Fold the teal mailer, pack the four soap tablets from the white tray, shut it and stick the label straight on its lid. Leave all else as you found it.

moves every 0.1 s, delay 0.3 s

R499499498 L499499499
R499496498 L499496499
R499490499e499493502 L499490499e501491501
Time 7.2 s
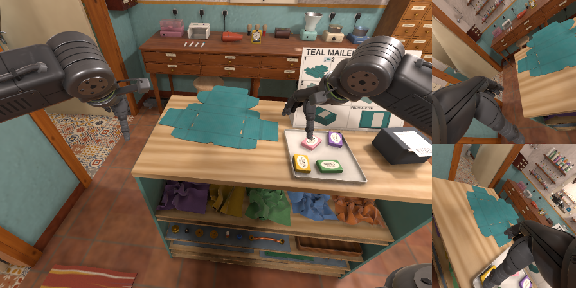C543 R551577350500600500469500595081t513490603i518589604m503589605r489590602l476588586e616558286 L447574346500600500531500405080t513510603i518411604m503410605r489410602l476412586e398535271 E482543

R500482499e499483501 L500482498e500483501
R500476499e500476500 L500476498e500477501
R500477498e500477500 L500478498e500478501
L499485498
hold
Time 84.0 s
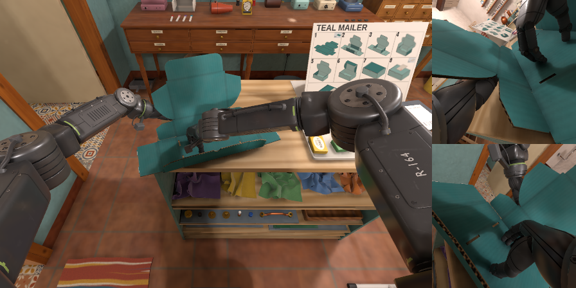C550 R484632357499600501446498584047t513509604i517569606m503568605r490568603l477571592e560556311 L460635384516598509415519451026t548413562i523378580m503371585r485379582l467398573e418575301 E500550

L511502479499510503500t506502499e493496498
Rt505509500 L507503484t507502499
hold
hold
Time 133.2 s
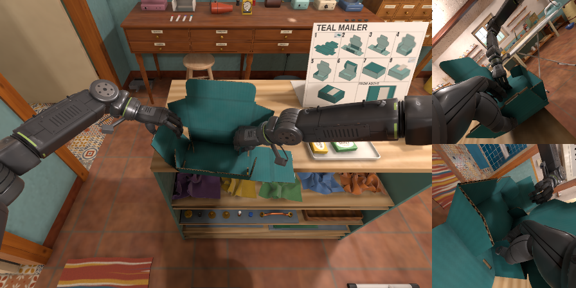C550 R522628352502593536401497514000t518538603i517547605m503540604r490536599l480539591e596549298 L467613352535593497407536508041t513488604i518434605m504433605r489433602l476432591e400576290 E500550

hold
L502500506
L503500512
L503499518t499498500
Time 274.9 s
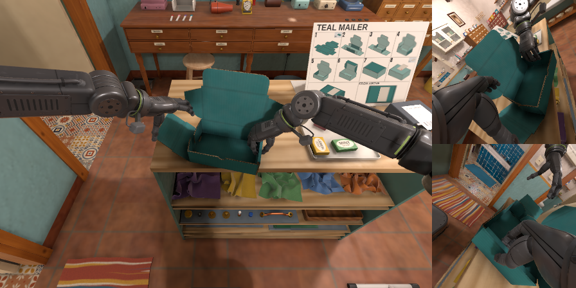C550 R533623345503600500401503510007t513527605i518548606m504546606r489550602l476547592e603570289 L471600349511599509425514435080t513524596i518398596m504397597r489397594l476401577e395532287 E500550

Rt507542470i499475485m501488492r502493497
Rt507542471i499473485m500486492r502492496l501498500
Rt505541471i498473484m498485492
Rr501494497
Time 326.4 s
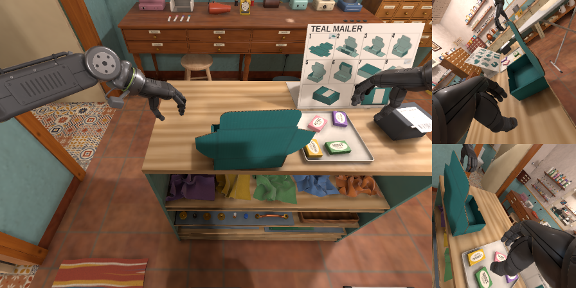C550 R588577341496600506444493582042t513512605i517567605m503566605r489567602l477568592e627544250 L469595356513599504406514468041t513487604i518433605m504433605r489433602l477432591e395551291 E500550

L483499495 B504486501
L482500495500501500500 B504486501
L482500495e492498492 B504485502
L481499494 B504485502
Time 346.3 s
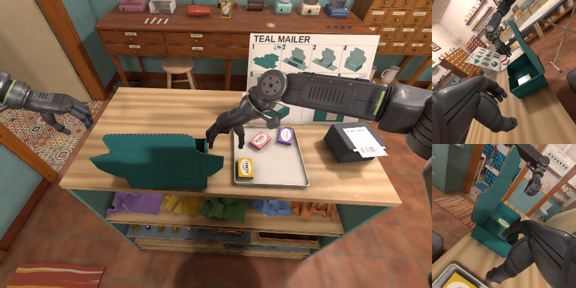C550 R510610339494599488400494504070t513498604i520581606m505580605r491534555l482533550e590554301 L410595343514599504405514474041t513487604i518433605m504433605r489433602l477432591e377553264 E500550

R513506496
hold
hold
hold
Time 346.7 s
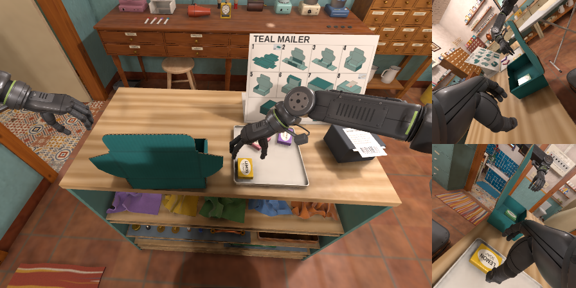C550 R524617336494599490400494504070t513498604i520581606m505580605r491534555l482533550e602557293 L410595343513599504405514474041t513487604i518433605m504433605r489433602l477432591e376553264 E500550

R500512498504501499500t500503500i500498500m500498500
R500524497507502499500t500505500i500496500m500495500
R500533497507502500500t500505500i500496500
R500532498t500504500i500496500m500496500
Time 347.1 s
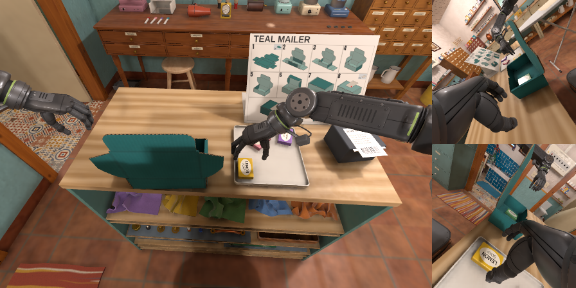C550 R525617336494599490400494504070t513498604i520581606m505580605r491534555l482533550e603557292 L410595343513599504405514474041t513487604i518433605m504433605r489433602l477432591e377553264 E500550

R501525498t500501500i500501500m500499500
R501518498t500507500i500498500m500497499r500500499l500500499
R501510499t500501500m500499500r500499500l501500500
R501505499t500504500i500498500m500498500
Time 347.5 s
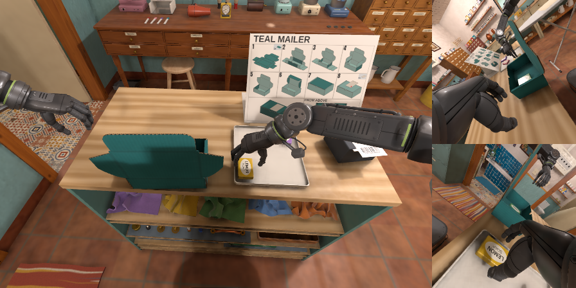C550 R525625336494600496400495505060t513503605i520576606m505575605r491534555l482533550e603560292 L410595343513599504405514474041t513487604i518433605m504433605r489433602l477432591e377553264 E500550

Rt500498500i500499500m501500500r500500501l500500501
hold
Ri500499500
hold
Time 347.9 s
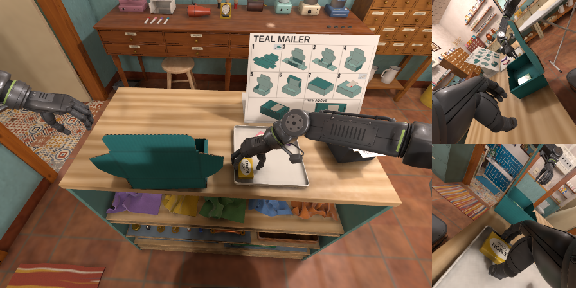C550 R525630336494600497400494505054t513507605i520575606m505573605r492533555l483533550e602563292 L410595343513599504405514474041t513487604i518433605m504433605r489433602l477432591e377553264 E500550

hold
R502501499
R504502499i500498500
R506503499499500500500
R507504499
R507505499497500499500i500496500
R505505499497500499500
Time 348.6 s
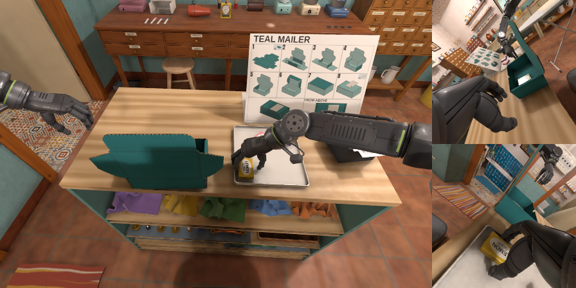C550 R525630336494600497400494505057t513505605i520576605m506574605r492534556l482533550e603563292 L410595343513599504405514474041t513487604i518433605m504433605r489433602l477432591e377553264 E500550

R504505499i500493500
Ri500491500
Ri500489500
Ri499488501
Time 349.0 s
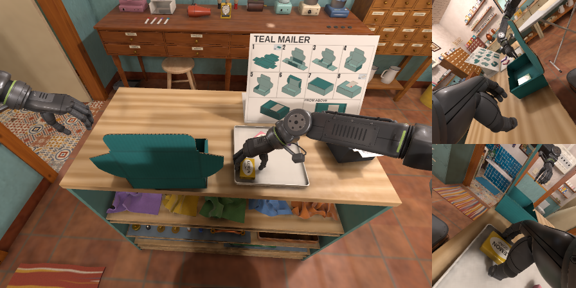C550 R526631336493600494400494505059t513505605i520579605m506574605r492534556l482533550e603564291 L410595343514599504405514474041t513487604i518433605m504433605r489433602l477432591e377553264 E500550

Ri499496501
Ri500503501
Rt499499500i500504500
Rt499502500i500497500m499497500
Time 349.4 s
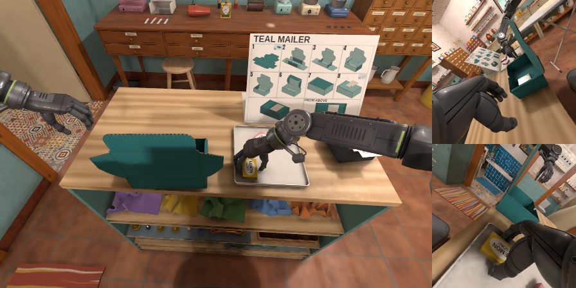C550 R527631336494600493400494505054t513505605i520570605m506574605r492534556l482533550e603564291 L410595343513599504405514474041t513487604i518433605m504433605r489433602l477432591e377553264 E500550

Rt500505500i500496500m499495500
Ri500496500m500495500
Ri500495500m500495500
Rt500505500i500495500m500495500
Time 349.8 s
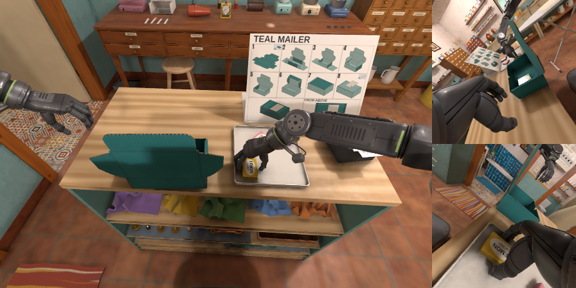C550 R527632336495600493400495505052t513506605i520570606m505572605r492534556l482533550e603564292 L410595343513599504405514474041t513487604i518433605m504433605r489433602l477432591e377553264 E500550

Ri500495500m500495500
Rt500505500i500494500m500495500
Rt500501500i500500499m500495500
Rt500506500i500498500m500499500r500500499l500500499
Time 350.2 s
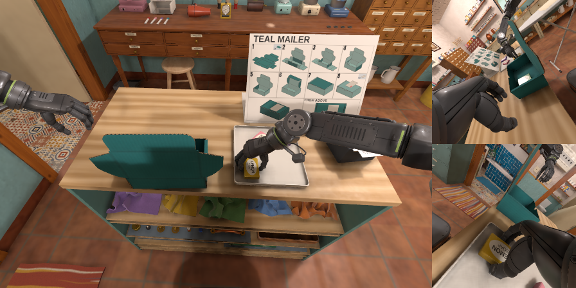C550 R527632336495600493400495505046t513508604i520565606m505566605r492534556l482533550e602564292 L410595343513599504405514474041t513487604i518433605m504433605r489433602l477432591e377553264 E500550

Rt500513499i500495499m500497499r500500498l500500498
Rt501520498i499491499m500494498r500500497l501500498
Rt501520497i499491498m500493497l501500498
Rt501521497i499490498m500491498r500500498l501501498
Rr500500498
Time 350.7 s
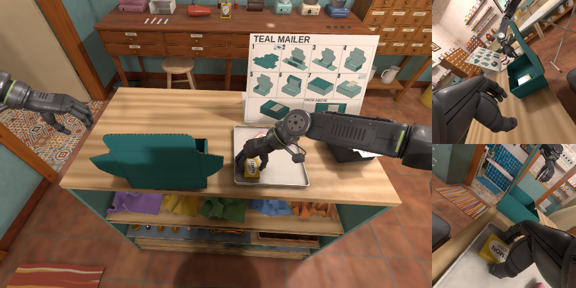C550 R527632336495600493400495505043t513508604i520563605m505563605r492534555l482533549e603564292 L410595343513599504405514474041t513487604i518433605m504433605r489433602l477432591e377553264 E500550

Ri499490498r500500498l500500498
Rr500500498l500500498
hold
Rr500500498l500500498
hold
R500497499
R499483500498500501500r500501498l500501499e500490502
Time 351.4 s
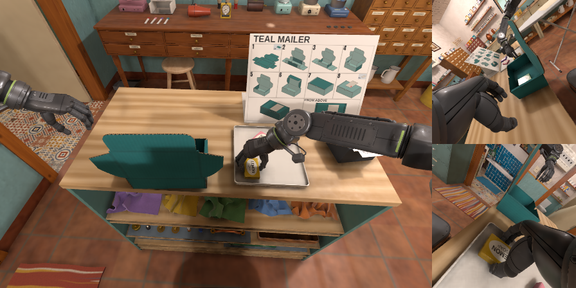C550 R527632336495600493400495505041t513509604i520562605m506563605r492534550l482534545e602564292 L410595343513599504405514474041t513487604i518433605m504433605r489433602l477432591e377553264 E500550

R497466500496500501500
R490454501
R482450501497499500500
R476450502498499500500
R472452504498500500500t502521497m499491497r500501500e483478515
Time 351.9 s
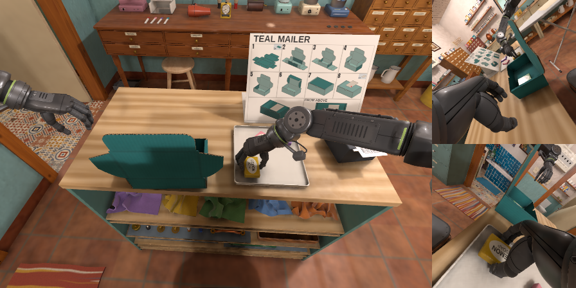C550 R527628336494600492400495505041t513509604i520562605m506563605r492534548l482535543e603562292 L410595343513599504405514474041t513487604i518433605m504433605r489433602l477432591e377553264 E500550

R467461509497505501500e479479517
R461471513497509501500
R453484510498507501500
R445494505499502500500
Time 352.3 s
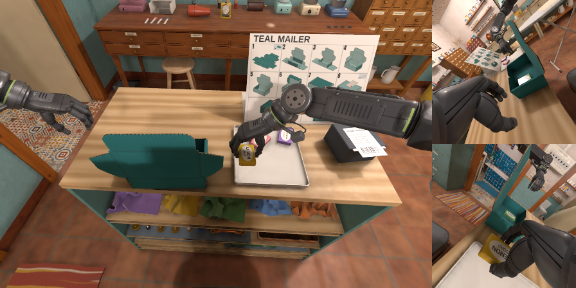C550 R521613337495599489400495505041t513509604i520562605m505563605r492535547l482535543e600555295 L410595343513599504405514474041t513487604i518433605m504433605r489433602l477432591e377553264 E500550

R439500499500497500500
R436503496500495500500e447503524
R435504495501494501500e446503521
R439505495501494501500
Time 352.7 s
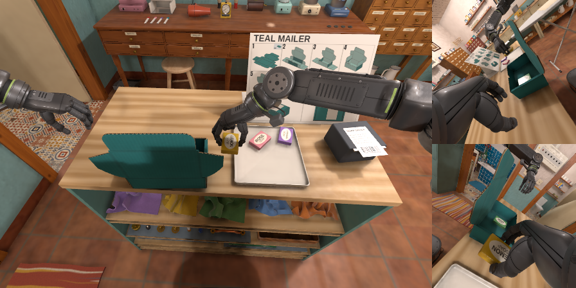C550 R507606340493599487401495511041t513509605i520562605m505563605r492535548l482535543e591551301 L410595343513599504405514474041t513487604i518433605m504433605r489433602l477432591e377553264 E500550

R455504495
hold
hold
hold
